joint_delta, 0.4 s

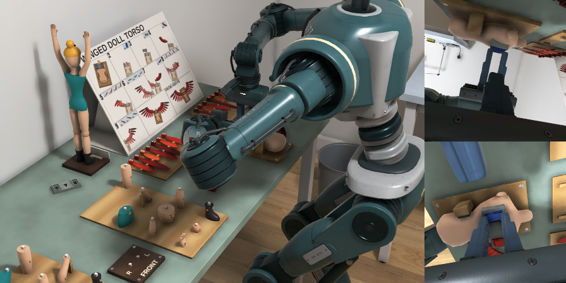R joints 76 13 -91 117 77 -93 14, 297 11 74, 0 -2 -100, 100 -1 0, 19. L joints 52 73 -84 128 -38 31 -91, 297 91 114, -1 -94 -33, 100 -1 0, 0. Torso joints 312. Base. Camera -338 1396 909, 41 -76 -50, -88 -47 1

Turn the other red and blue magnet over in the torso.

R500500500500500500500515 L514513498492484500527539 B500500500
